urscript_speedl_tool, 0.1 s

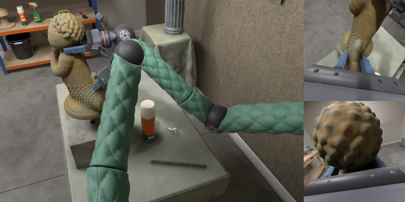R -311 428 861, -96 3 -26, -26 -1 96, 77. L -187 528 756, -56 75 35, 54 0 84, 37. Camera 925, -1 63 78, 100 1 0

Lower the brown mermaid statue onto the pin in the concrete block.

speedl(in_tool([-0.010, 0.010, 0.005, 0.00, 0.00, 0.00]), a=5) # right
rq_move(98) # right
speedl(in_tool([0.003, 0.014, 0.012, 0.00, 0.00, 0.00]), a=5) # left
rq_move(255) # left
